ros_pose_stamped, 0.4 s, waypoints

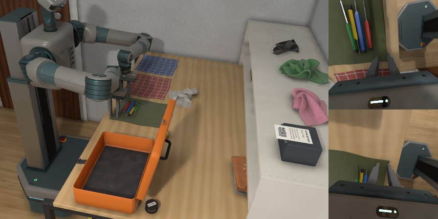R 416 -100 20, 0 0 -100, -100 1 0, 28. L 422 94 19, 0 0 -100, -100 0 0, 28. Base. Camera 875 -1472 1068, -11 81 -57, 98 18 6
right_pose: {position: {x: 0.4160, y: -0.0998, z: 0.0196}, orientation: {x: 0.705, y: -0.709, z: 0.000, w: 0.000}}
right_gripper: {position: 0.0276}
left_pose: {position: {x: 0.4222, y: 0.0936, z: 0.0194}, orientation: {x: -0.707, y: 0.707, z: 0.001, w: 0.000}}
left_gripper: {position: 0.0276}
base: {forward: 0.0000, left: 0.0000, turn_left: 0.000}

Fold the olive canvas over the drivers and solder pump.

right_pose: {position: {x: 0.4169, y: -0.0998, z: 0.0169}, orientation: {x: 0.705, y: -0.709, z: 0.000, w: 0.000}}
left_pose: {position: {x: 0.4221, y: 0.0939, z: 0.0166}, orientation: {x: -0.707, y: 0.707, z: 0.000, w: 0.000}}
base: {forward: -0.0001, left: -0.0002, turn_left: 0.000}
